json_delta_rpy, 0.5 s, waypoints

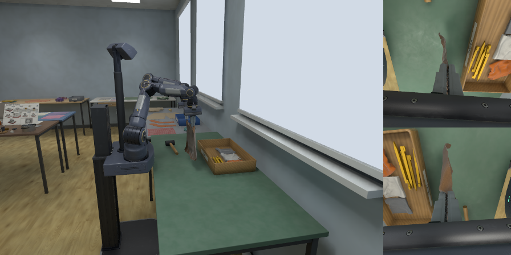R 435 -139 327, 5 15 -99, -100 0 -6, 2. L 433 91 327, 5 -15 -99, 100 1 5, 2. Base. Camera 144 -1588 688, 19 95 -25, 98 -19 0

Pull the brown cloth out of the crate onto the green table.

{"right": {"position": {"x": -121.1, "y": 0.0, "z": -20.8}, "rotation": {"roll": -3.0, "pitch": 6.3, "yaw": -0.3}, "grip": 0.00}, "left": {"position": {"x": -121.4, "y": -0.8, "z": -21.0}, "rotation": {"roll": 2.8, "pitch": 6.4, "yaw": 0.3}}, "base": {"forward": 0.0, "left": 0.1, "turn_left": 0.0}}
